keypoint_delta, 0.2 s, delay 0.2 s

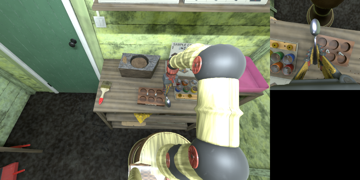R 244 795 443, 2 98 -18, -99 0 -14, 10. Base. Head 2 60. Camera 1719, 0 87 50, 100 0 0

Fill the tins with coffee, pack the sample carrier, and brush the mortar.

R408468487470500588491500586 B500500500
